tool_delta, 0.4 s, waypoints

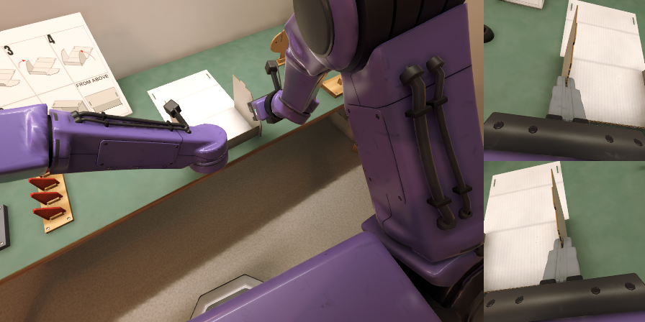R 33 482 515, -40 64 65, 85 -1 53, 1. L -150 482 394, -40 64 65, 85 0 53, 1. Camera 579, 0 83 55, 100 0 0

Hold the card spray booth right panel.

R500499501500500500499 L500500500500500500522
